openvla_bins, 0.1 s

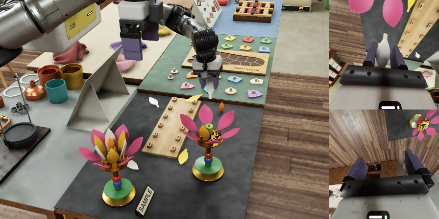R -49 -143 809, 5 83 55, 31 -54 79, 94. L 164 -95 1339, 18 80 57, -92 -6 38, 36. Base. Camera 975, -5 -83 -55

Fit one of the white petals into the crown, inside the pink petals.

128 128 128 128 128 128 255 127 139 112 145 131 129 80 128 128 128
